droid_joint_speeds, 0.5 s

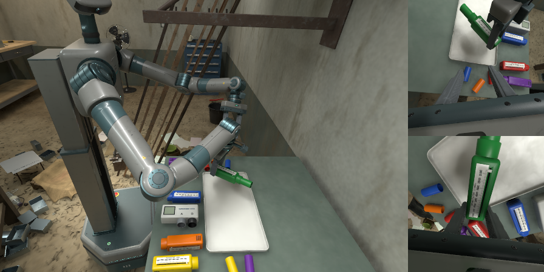R joints 37 51 -36 105 -107 101 85, 534 -347 103, -8 19 -98, -74 -66 -7, 44. L joints 67 -9 -54 54 -105 91 -30, 640 -216 200, -23 -46 -86, -96 -4 27, 62. Torso joints 791. Camera 279 -1028 759, 22 81 -54, 97 -24 4

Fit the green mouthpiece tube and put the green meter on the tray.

[-0.10, -0.09, -0.07, -0.24, -0.09, -0.15, -0.04, 0.73, -0.01, 0.04, -0.17, 0.01, -0.02, 0.04, -0.60, 0.52, 0.000]
